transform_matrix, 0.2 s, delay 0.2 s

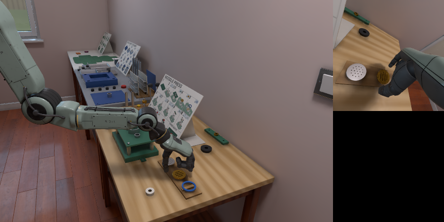R 590 -298 811, 0 0 -100, 84 -54 0, 52, tips 20 8 149, 19 105 150, 8 52 89, -13 48 80. Base. Camera 80 -871 1397, 56 72 -40, 80 -60 3
matrix: 0.537 0.843 0.002 0.590 0.843 -0.537 -0.002 -0.298 -0.001 0.003 -1.000 0.811; gripper: 0.052; thumb: 0.020 0.008 0.149; index: 0.019 0.105 0.150; middle: 0.008 0.052 0.089; ring: -0.013 0.048 0.080
base: 0.000 0.000 0.000

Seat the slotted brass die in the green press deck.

matrix: 0.537 0.844 0.002 0.590 0.844 -0.537 -0.003 -0.297 -0.001 0.003 -1.000 0.811; gripper: 0.044; thumb: 0.020 0.012 0.149; index: 0.020 0.097 0.150
